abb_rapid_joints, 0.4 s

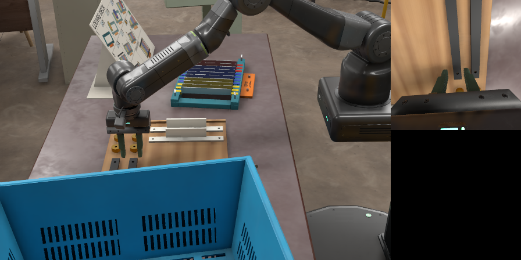R joints -23 71 45 0 64 -67, 724 206 65, 0 0 -100, 100 0 0, 34. Torso joints 481. Base. Camera 516 1531 951, 2 -85 -53, -100 -1 -2
MoveAbsJ [-22.6,70.6,45.3,0.0,64.3,-67.4], vmax, fine, tool0;
g_MoveTo 34.2;
Set_torso [481.2];
Set_base [0.0,0.0,0.0];

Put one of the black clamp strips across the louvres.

MoveAbsJ [-22.9,72.6,44.6,0.1,62.6,-67.1], vmax, fine, tool0;
Set_base [-0.2,0.0,0.0];
